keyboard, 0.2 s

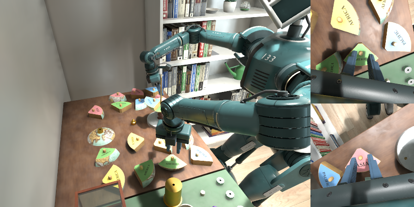R 30 541 976, 34 94 1, 2 1 -100, 26. L 63 535 540, 6 98 17, 95 0 -30, 26. Base. Camera 616, 0 53 85, 100 1 0

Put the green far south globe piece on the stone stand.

L> d1 f2
